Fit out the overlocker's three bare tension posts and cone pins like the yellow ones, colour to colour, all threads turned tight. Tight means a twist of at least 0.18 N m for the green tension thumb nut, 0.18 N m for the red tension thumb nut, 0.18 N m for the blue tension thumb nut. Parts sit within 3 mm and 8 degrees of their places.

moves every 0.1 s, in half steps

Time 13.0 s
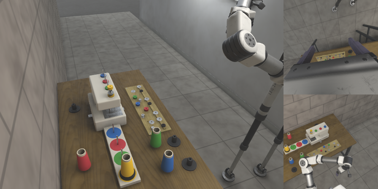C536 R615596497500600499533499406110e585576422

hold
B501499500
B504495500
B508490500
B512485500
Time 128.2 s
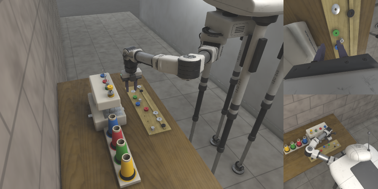C536 R486679500500600500595500532037e546604434

R527564531
R519546522e490530502
R514528516
R508514507
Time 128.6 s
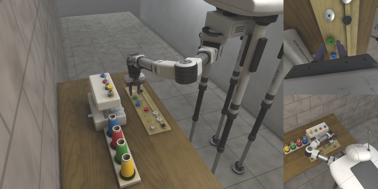C536 R490688504500600500595500532037e544610435

hold
hold
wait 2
R498512500
R498526500
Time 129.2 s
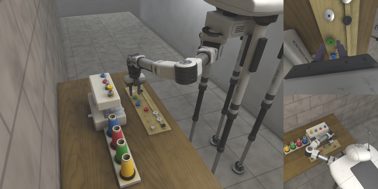C536 R489689504500600500595500532037e544610435

R500528500
R500520500
hold
R500502500
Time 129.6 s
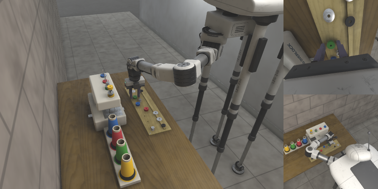C536 R489693504500600500595500532037e543613435

R500500500500500500463
hold
hold
hold
hold
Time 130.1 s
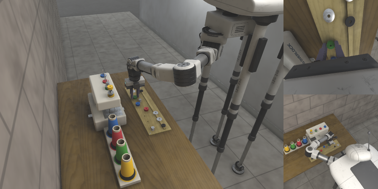C536 R489693504500600500595500532025e543613435

hold
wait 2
R500476498
R494452493500498500500
R481430479500488500500
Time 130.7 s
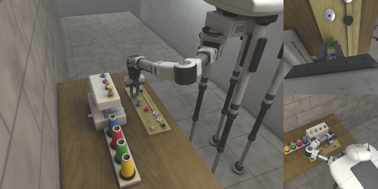C536 R489688504500600500594500533025e544610435

R468420464500480500500
R460414455500476500500
R459412452500474500500
R459412452500474500500
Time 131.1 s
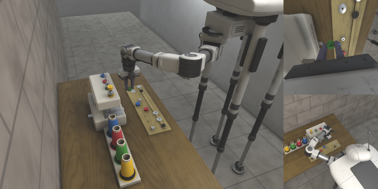C536 R481670495500600500587500549025e547601434

R457414452500474500500
R457414452500474500500
R457414452500474500500
R457416452500474500500
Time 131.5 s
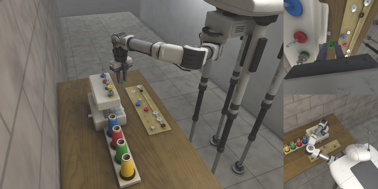C536 R472651484500600500576500565025e548593436

R457420452500474500500
R460430455498476500500
R465444462498478500500
R473466471500482500500
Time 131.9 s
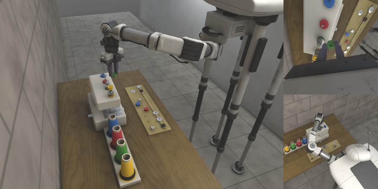C536 R463636475500600500563500577025e546586440

R478484472500486500500
R475496471500486500500
R473500471498484500500
R479510478498488500500
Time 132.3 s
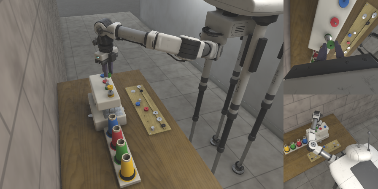C536 R458634469500600500554500584025e543586442

R489514488
R497512497
hold
hold
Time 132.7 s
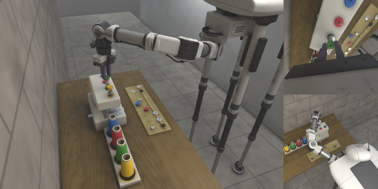C536 R457636467500600500552500585025e542587442

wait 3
R500502500
R500504500
R500508500500498500500
R500510500
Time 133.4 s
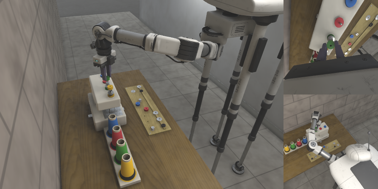C536 R457637467500600500552500586025e542587442

R500512500
R500510500
R500510500
R500508500
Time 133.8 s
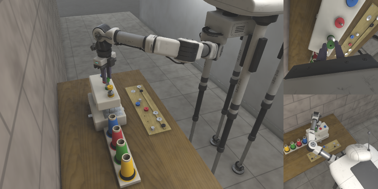C536 R457639467500600500551500586025e542588441

hold
hold
R500502500500526500508
R500502500500554500500
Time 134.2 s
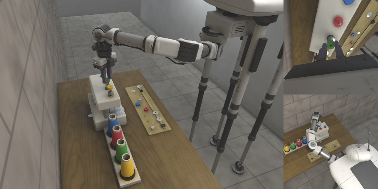C536 R457639467500600500562500578025e542589441

R500502500500578500500
R500502500500594500500
R500502500500602500500
R500502500500604500500
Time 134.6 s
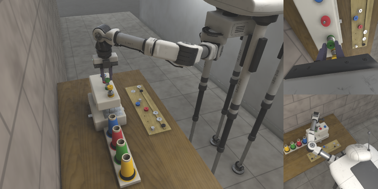C536 R457639467500600500598500520026e542592440

R498502500500604500500
R498502500500604500500
R498502498500604500500
R498502498498604500500
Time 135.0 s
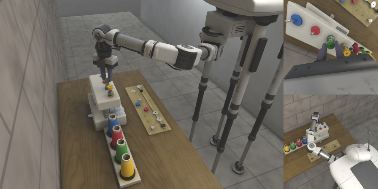C536 R457639467501600500584500446026e541595440

R498502498498602502500
R498502500500602500500
R498502500500604500500
R498502500500602502500
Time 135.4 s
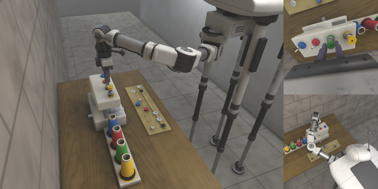C536 R457639467501600500523500403026e540598440

R498502500498586502500
R498502500500562500510
R498502500500510500507
R498502500500458500500
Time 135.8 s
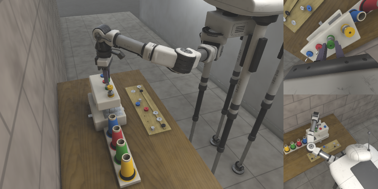C536 R457640467501600500496500400026e540599439

R498502500500420502500
R498502500500398502500
R500500500500390500500
R500498500500390500500
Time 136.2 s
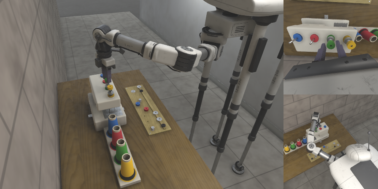C536 R457640467500600500565500424033e541597440

R500500500500390500500
R500500500502388500500
R500500500502388500500
R500498500500390500500
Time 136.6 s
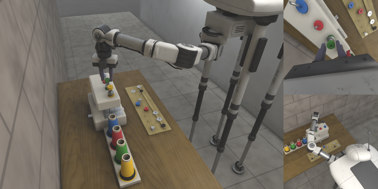C536 R457640467500600500600500496033e541594440

R500500500500390500500
R500500500500390500500
R500500500500390502500
R500500500500388502500
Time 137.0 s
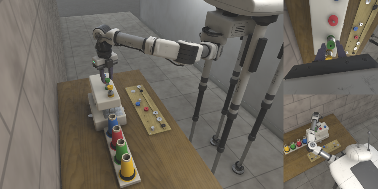C536 R457640467500600500571500570033e542591441

R500498500502388500500
R500498500502390500500
R500500500500390500500
R500500500500390500500
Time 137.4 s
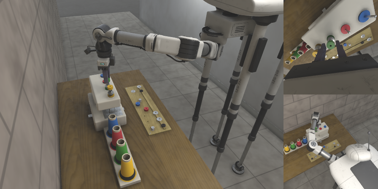C536 R457640467500600500496500600033e543586442

R500500500500390500500e501488504
R500500500500390500500e500504498
R500500500500390500500
R500500500502388502500e502498500
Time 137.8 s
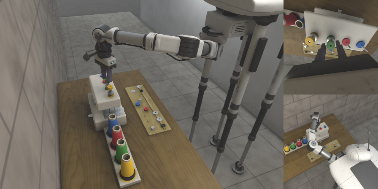C536 R457640467500600500424500565033e543585442

R500498500500388502500e499508496
R500500500500390500500
R498500500502390500500e498494502
R500500500502390500500e498506498
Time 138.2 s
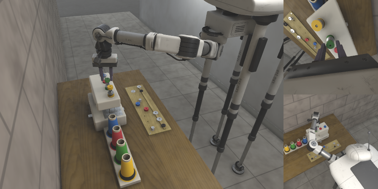C536 R456639467500600500401500489033e543585442

R500500500500390500500
R500500500500392500491
R500498502500408500500
R502500500500428500500
